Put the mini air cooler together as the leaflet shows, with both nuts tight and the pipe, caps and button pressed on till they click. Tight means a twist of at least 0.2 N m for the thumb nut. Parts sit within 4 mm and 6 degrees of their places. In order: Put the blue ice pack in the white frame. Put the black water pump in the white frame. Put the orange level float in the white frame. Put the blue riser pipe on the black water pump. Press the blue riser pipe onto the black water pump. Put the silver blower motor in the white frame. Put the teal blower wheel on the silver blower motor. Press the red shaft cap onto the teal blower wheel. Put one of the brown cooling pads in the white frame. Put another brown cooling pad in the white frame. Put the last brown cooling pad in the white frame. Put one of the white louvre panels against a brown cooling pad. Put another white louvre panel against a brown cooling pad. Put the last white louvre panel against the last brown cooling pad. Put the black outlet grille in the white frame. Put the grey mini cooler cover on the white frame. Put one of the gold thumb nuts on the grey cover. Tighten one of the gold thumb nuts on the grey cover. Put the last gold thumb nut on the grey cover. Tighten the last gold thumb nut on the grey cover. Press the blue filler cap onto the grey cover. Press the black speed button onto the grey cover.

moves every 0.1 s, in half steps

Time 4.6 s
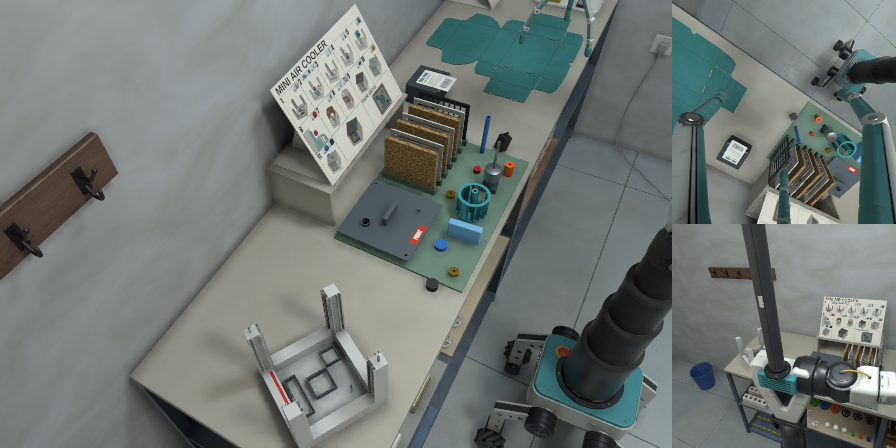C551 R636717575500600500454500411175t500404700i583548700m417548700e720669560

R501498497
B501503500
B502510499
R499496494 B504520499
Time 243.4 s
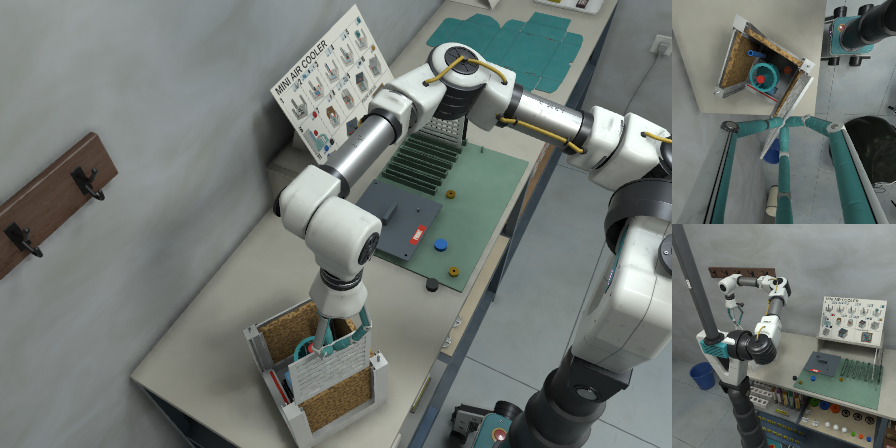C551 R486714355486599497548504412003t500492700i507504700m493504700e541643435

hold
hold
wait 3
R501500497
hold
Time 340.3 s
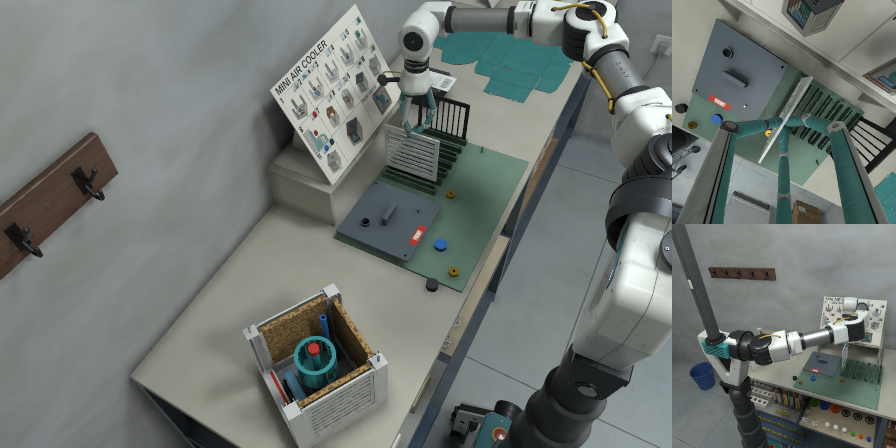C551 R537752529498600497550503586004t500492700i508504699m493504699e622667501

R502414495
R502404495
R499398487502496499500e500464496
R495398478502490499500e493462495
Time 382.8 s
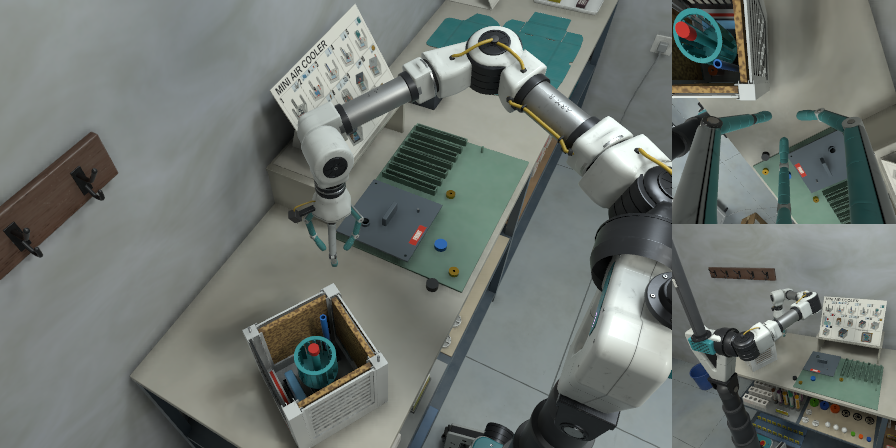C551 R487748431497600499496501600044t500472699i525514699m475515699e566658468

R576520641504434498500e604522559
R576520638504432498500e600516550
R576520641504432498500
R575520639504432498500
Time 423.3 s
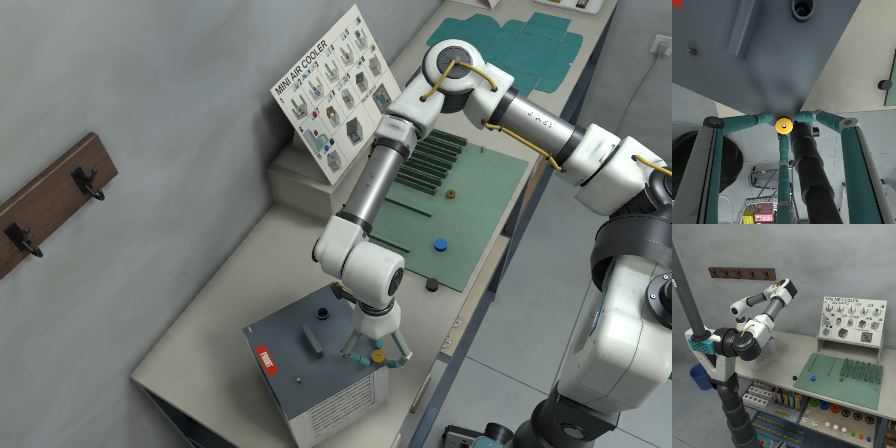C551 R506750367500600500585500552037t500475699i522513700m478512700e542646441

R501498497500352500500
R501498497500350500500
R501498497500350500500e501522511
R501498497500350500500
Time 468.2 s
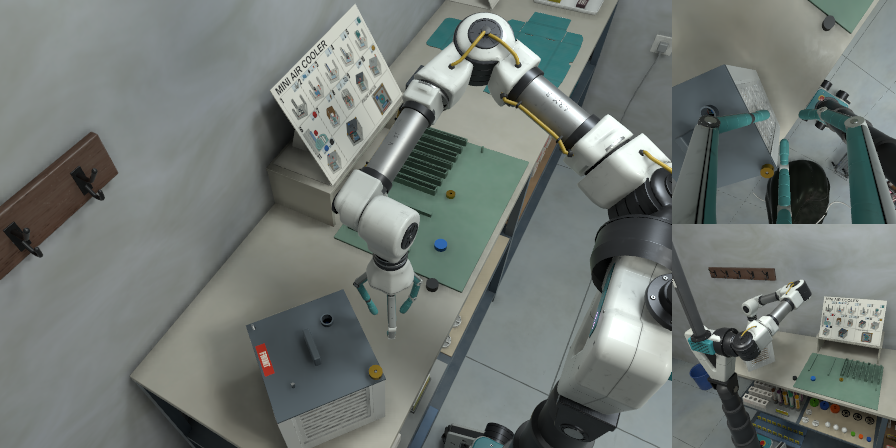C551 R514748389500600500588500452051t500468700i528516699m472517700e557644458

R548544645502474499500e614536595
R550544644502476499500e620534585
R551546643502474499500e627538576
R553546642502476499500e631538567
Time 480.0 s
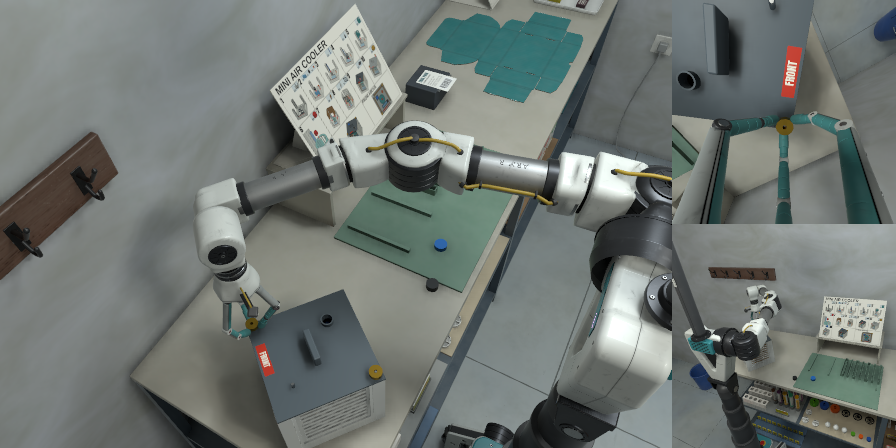C551 R443750387500600500400500502021t500485699i515509699m485508699e526669419

R503502496500550500500
R501498497500596500500
R501498497500632500500
R501498497500646500500
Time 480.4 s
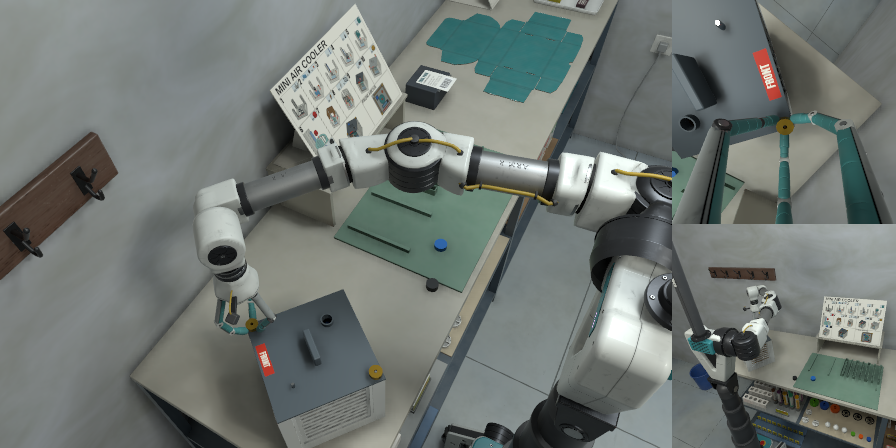C551 R443750386500600500416500554021t500485699i516509699m485509699e526669419

R502498499501650502500
R502498499501650502500t499512496i483493494m516488493
R502498499500648500500t499514495i481492493m518487492
R502498499500648500500t499515495i478491492m519486492
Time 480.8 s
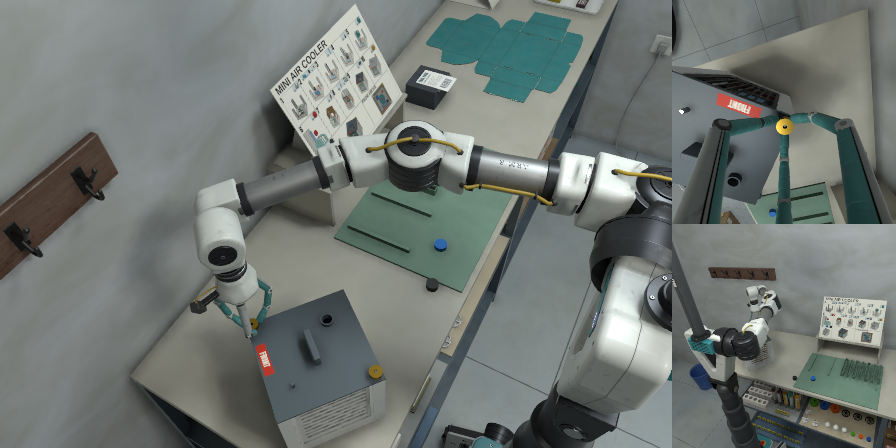C551 R443750386500600500488500599020t500485699i516508699m486509699e526669419

R502498499500650500500
R504498500502650499500i478492492e498494492
R504498500500650500500
R504498500500650500500
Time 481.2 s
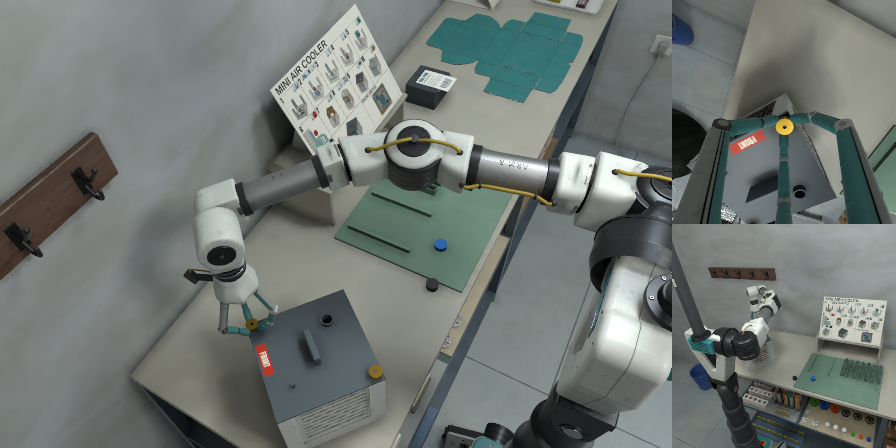C551 R442751386500600500570500572020t500485699i515508699m486508699e526668419

R504498500500650500500
R506498499500650500500
R505498497502650499500
R505498497502648499500
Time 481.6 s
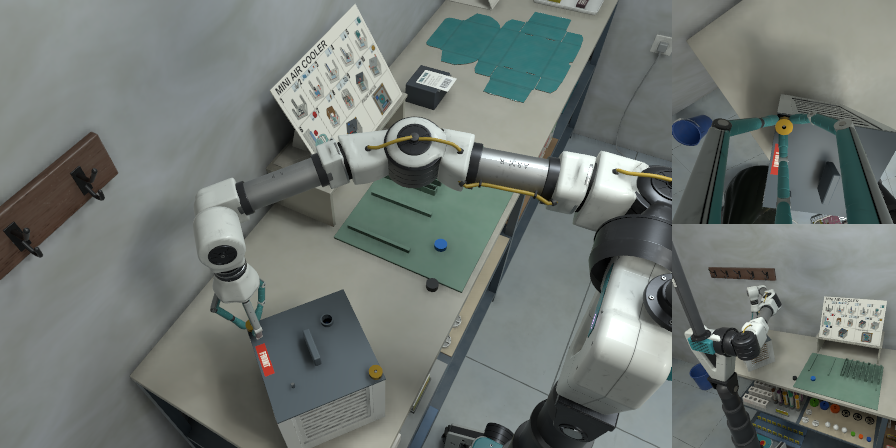C551 R442751387500600500600500491020t500484699i514508699m485507699e526667419

R505498497500648500500i481492493
R505498497500648500500
R505498497500650500500
R505498497499650498500m521488491
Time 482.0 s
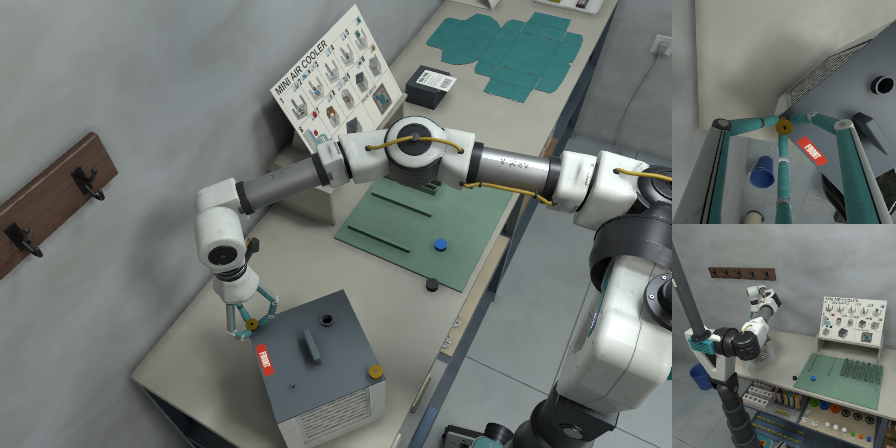C551 R442751387500600500565500424020t500485699i514508699m484507699e526666419

R504498495500650500500e497492490
R503498496500650500500
R503498496500650500500
R503498496500650500500
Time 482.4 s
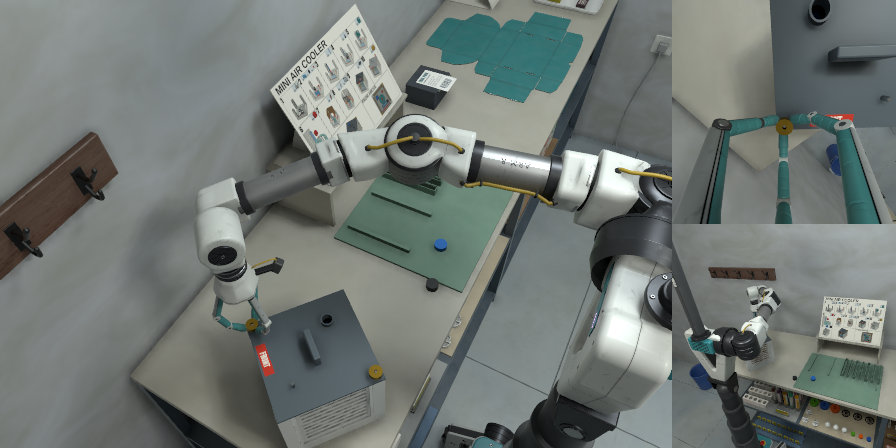C551 R443751387500600500471500404020t500485699i514509699m484508699e526664418

R503498496500648500500
R501498497500640500500
R501498497500600500500
hold
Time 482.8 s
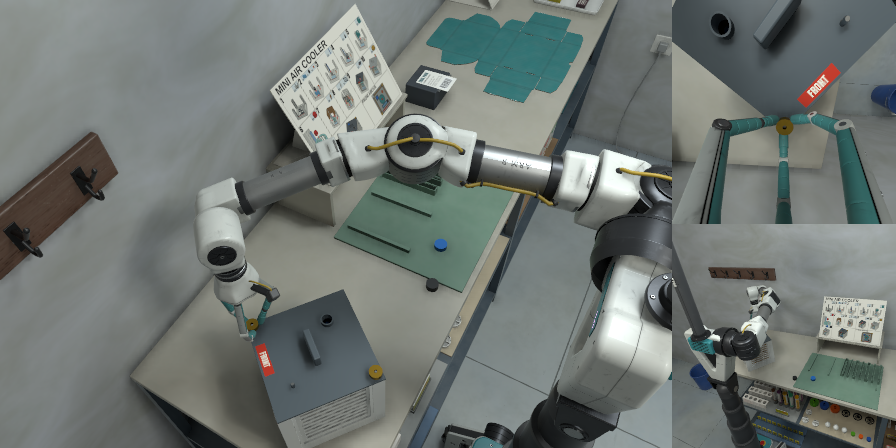C551 R443751387500600500414500449020t500485699i514509699m485508699e526663418

R502496499500518500500
hold
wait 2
Rt499511497i485493495m516490494
R501496497500492500500t500504499i495498498m506497498
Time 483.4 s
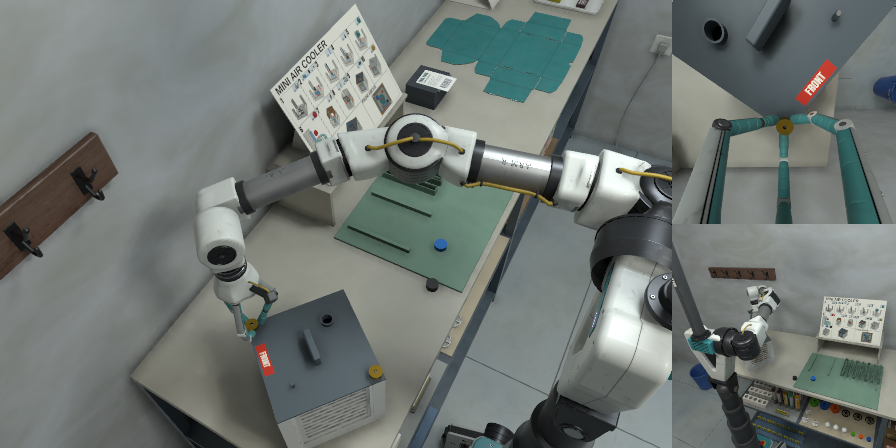C551 R443751387500600500412500452020t500485699i515509699m485508699e526663418

R501494497500450500500t500499500i501500500m499500500
R501494497500402500500t500499500i501500500m499501500
R501496497501366502500t500498500i501500500m499501500
R503498496500354500500t500498500i502501500m498501500
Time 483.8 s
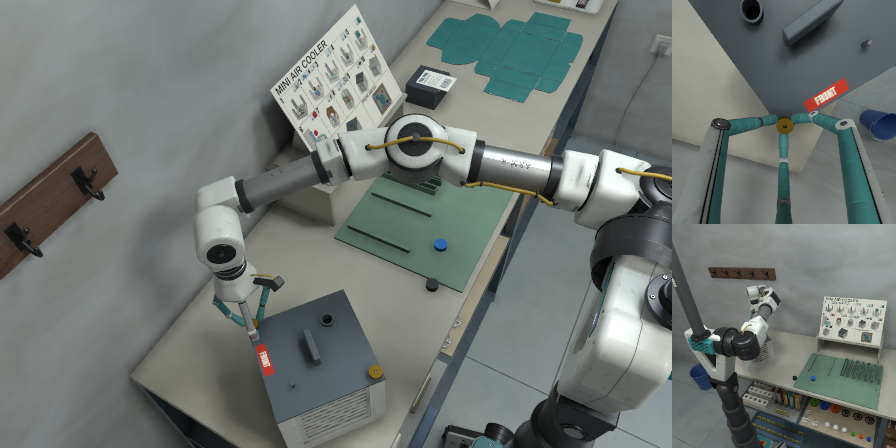C551 R443750387500600500442500419025t500483699i517510699m483509699e526664418

R503498496500350500500t500494500i505503500m495503500
R503498496500350500500t500493500i506503500m495503500
R501498497500348500500i503502500m497502500
R501498497500348500500
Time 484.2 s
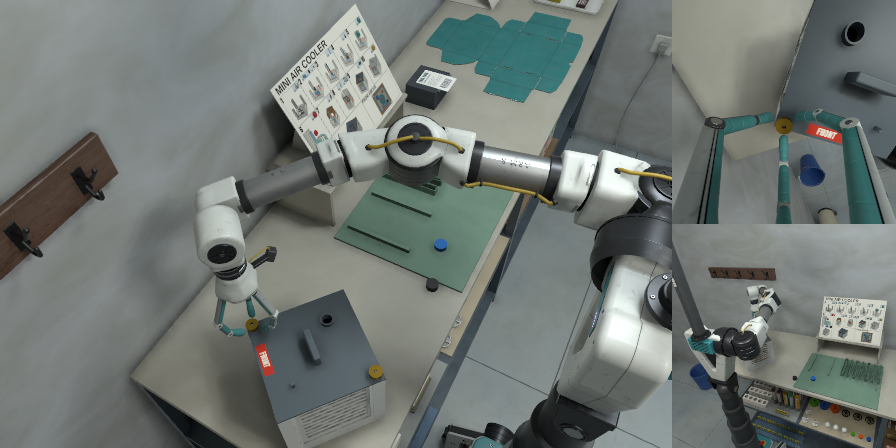C551 R443750387500600500527500404038t500475700i522513699m478512699e526665419

R501496497500348500500
R502496495501350502500
R503498496501350502500
R501498497501350502500
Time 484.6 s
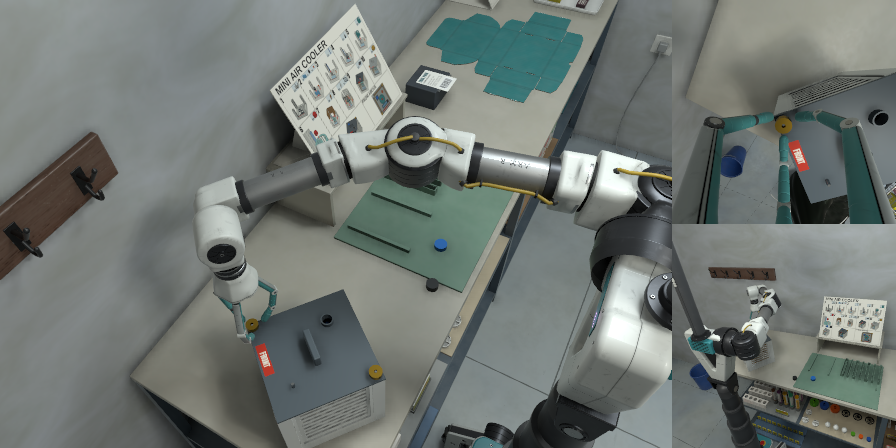C551 R443750387500600500592500461038t500475700i522513699m478512699e526666419

R501498497500348500500
R501498497500348500500
R502496495500350500500
R503496496500350500500
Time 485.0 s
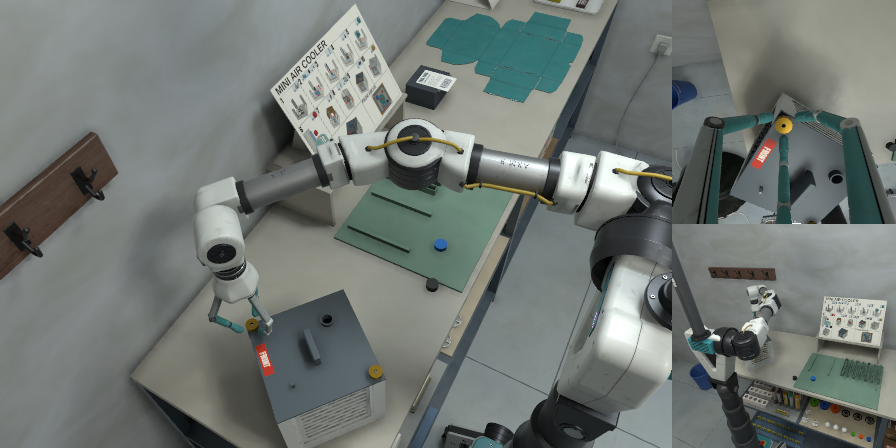C551 R442750387500600500588500548038t500475700i522513699m478512699e526668419

R501496497500350500500
R501498497501348502500e497500495
R501498497501348502500
R501496497501350502500
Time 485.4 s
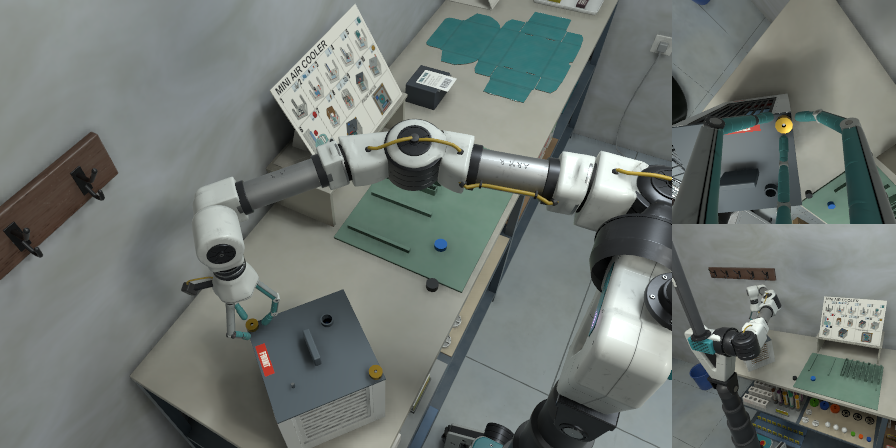C551 R442750387500600500517500598038t500475700i522513699m478512699e526668419

R501496497500350500500
R503498496500350500500
R503498496500348500500
R503498496500348500500
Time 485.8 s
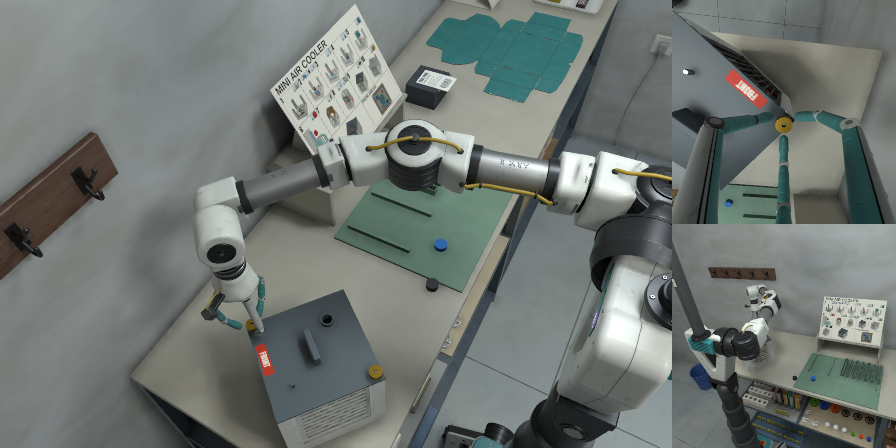C551 R442749387500600500434500575038t500475700i522513699m478512699e526668419

R501496497502350499500
R500498496502358499500
R500498496500400500500
R503498496500446500500
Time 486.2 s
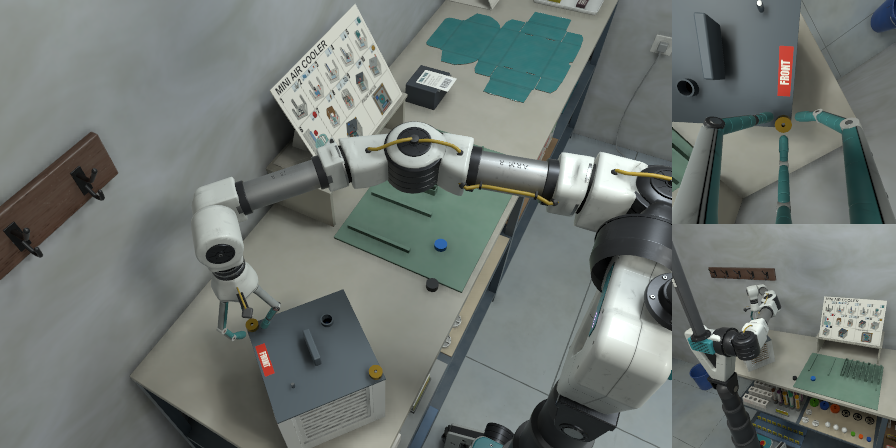C551 R442749386500600500400500503038t500475700i522513699m478512699e526669419

hold
hold
hold
R501500497t500503500i498498500m502499500
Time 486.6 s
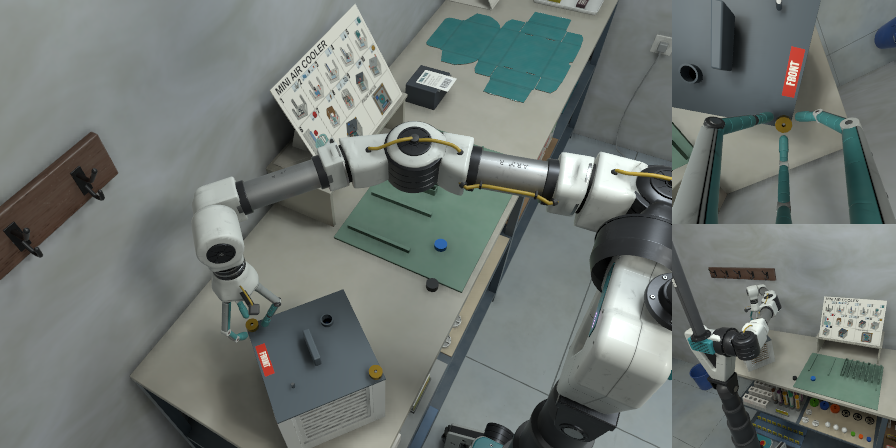C551 R442749387500600500400500495038t500475700i522513699m478512699e526669419

R501502497t500505500i496497500m504498500
Rt500505500m504498500
R503502496t500505500i496498500m504498500
R503502496t500501500i499500500m501500500
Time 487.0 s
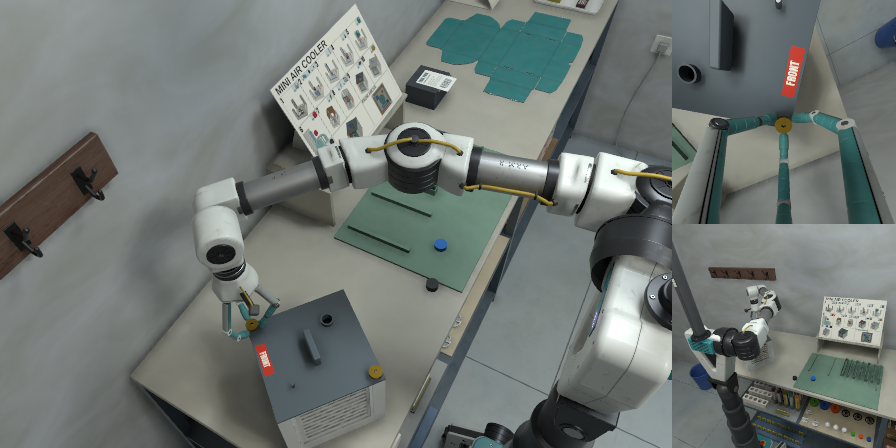C551 R442750387500600500400500495026t500481700i517510699m483510699e526670419

R502502499500508500500t500505498i494496498m507496498
R501502497500550500500t500512496i486492495m515492495
R501500497500598500500t500517494i480488492m521488492
R501500497500634500500t500513495i484492494m514491494
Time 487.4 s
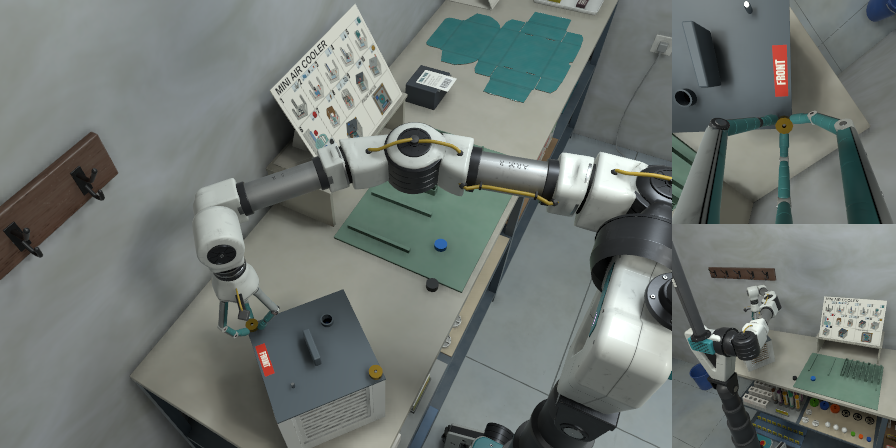C551 R442750387500600500404500529020t500483698i515508698m486508698e526670419

R500498496500646500500t500513496i483492494m515491494
R500498496500650500500t500515495i480490492m517489492
R500498496500652500500t500517494i478488491m520488491
R501498497500652500500t500518494m522488491
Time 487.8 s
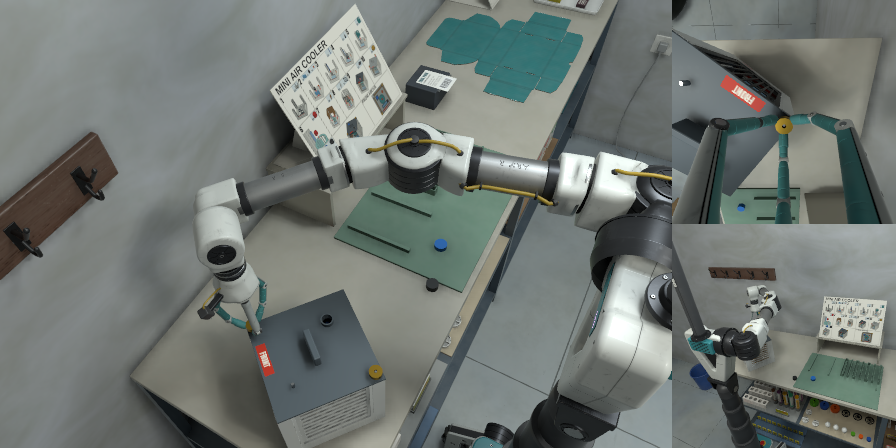C551 R442750387500600500463500593020t500484698i514508698m486507698e526670419

R501498497500652500500i478487491e500490496
R501498497500650500500
R501498497502650499500
R501498497502650499500
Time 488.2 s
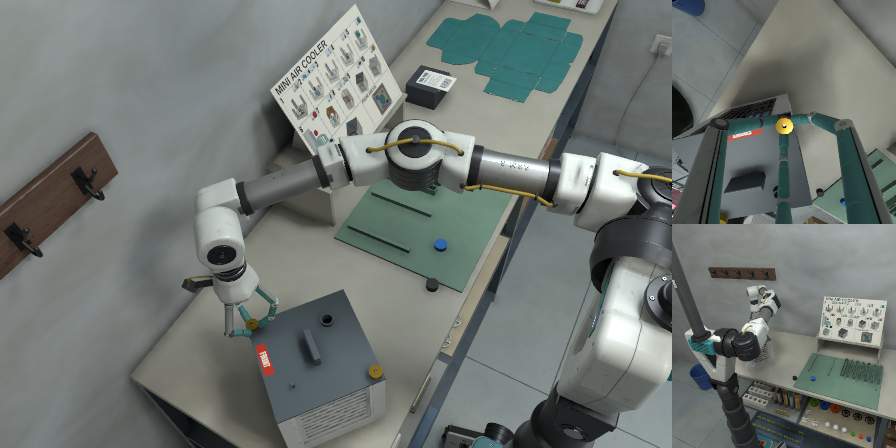C551 R442750386500600500549500587020t500484698i514508698m486508698e526668418

R501498497500652500500
R501498497500652500500
R502498499500652500500
R502498499500650500500
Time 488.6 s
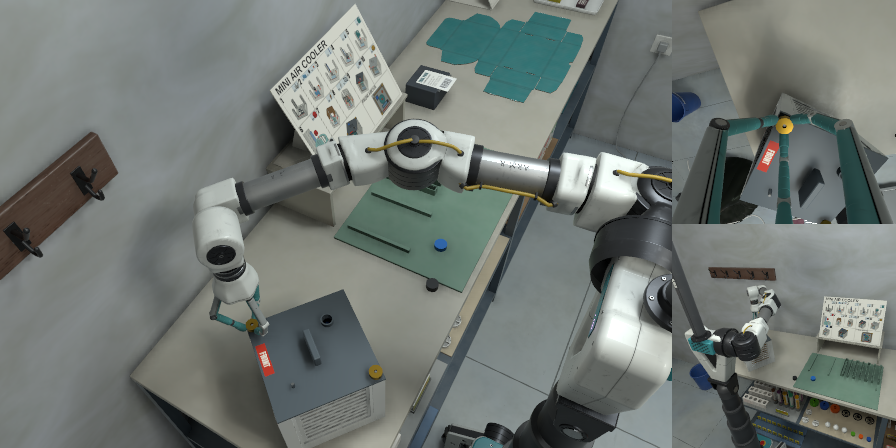C551 R442750386500600500599500516020t500484698i514508698m486508698e526667418

R502498499502650499500
R502498499500652500500
R501500497500652500500
R503498496500652500500
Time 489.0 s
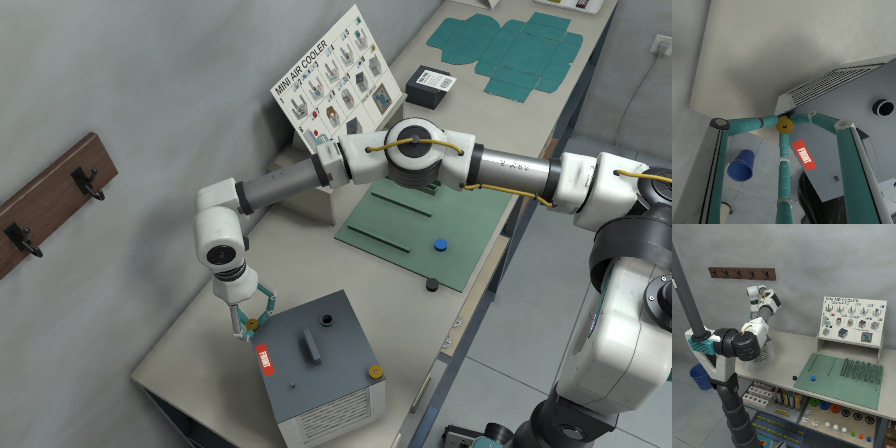C551 R442751387500600500581500442020t500484698i515508698m486508698e526666418

R503498496502650499500
R503498496502650499500
R503500496500650500500
R503500496500652500500
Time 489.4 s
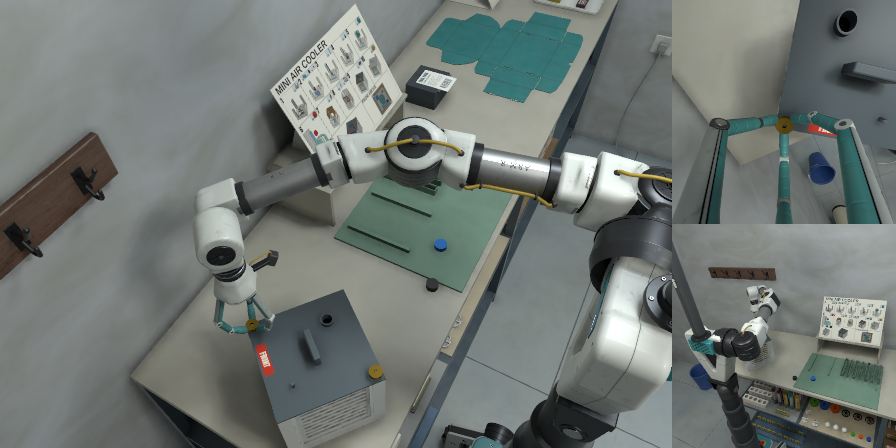C551 R442751387500600500494500400020t500484698i515508698m486508698e526665418

R503498496500652500500
R503498496500652500500
R503498496500642500500
R503498496500600500500
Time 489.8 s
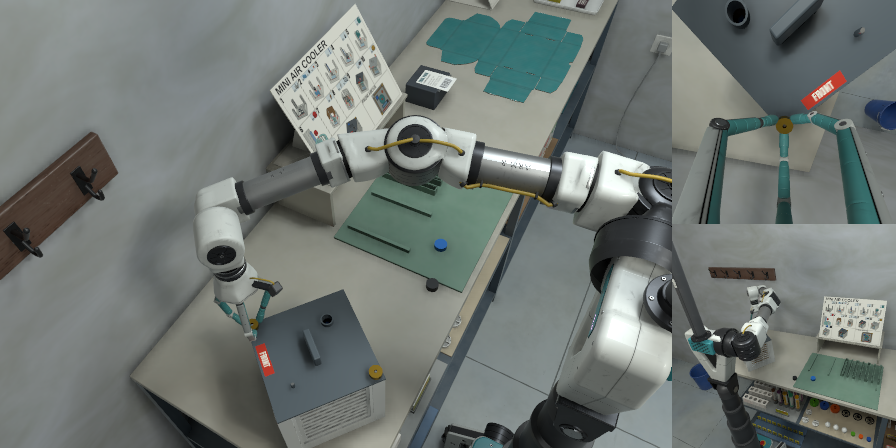C551 R442751387500600500420500440020t500484698i515508698m486508698e526664418

R500498496500554500500
Rt500514496i480489492m518490493
hold
Rt500516494i478488490m520489491
Rt500513496i482490493m516491494
Rt500505499i494497498m506497498
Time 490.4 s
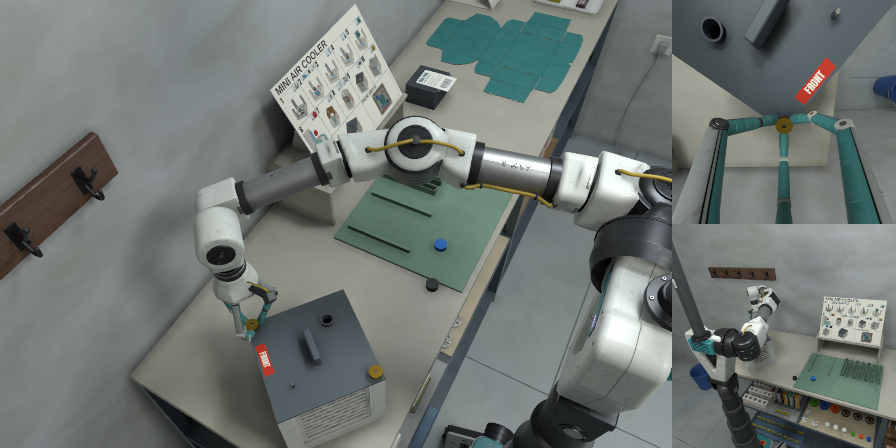C551 R442751387500600500412500452020t500483698i515508698m486508698e526664417

R503496496500490500500t500499500i501500500m500501500
R503496496500450500500t500499500i501501500m499501500
R503496496500402500500t500499500i501501500m499501500
R503498496500366500500t500498500i502501500m499501500
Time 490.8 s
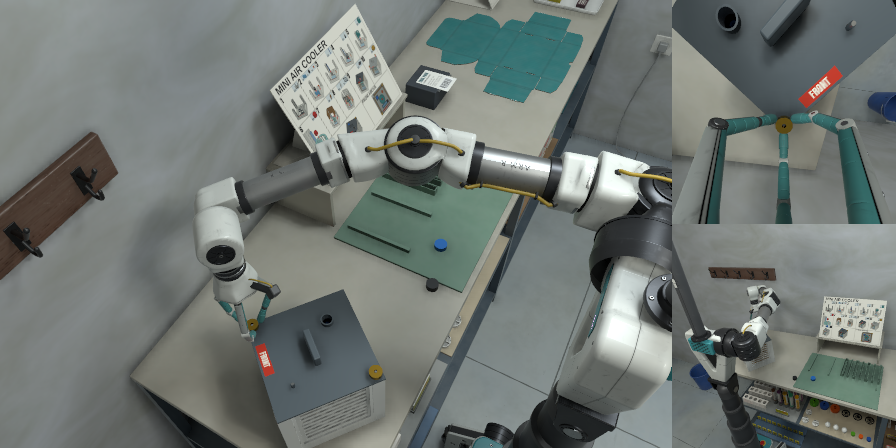C551 R442750387500600500426500433025t500481699i516509698m483509699e526665417

R501498497500354500500t500495500i504502500m496503500e501504497
R501498497501350502500t500495500m495503500
R501496497501350502500i503502501m496502501
R503498496501348502500t500498501m498501501
